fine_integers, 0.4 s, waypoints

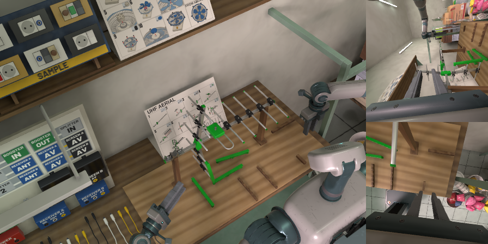R 434 -359 229, 0 -1 -100, 0 -100 1, 30. L 441 341 370, 36 -92 16, 0 -17 -99, 32. Base. Camera -243 660 1666, 57 -30 -77, -53 -85 -6
43394,-35895,22930,31358,29,27,2981,44072,34079,36982,-4044,18487,-22016,3160,0,0,0

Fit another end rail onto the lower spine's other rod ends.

43397,-35856,22943,31354,26,26,2981,44063,34124,36973,-4041,18503,-22000,3160,-3,5561,-16
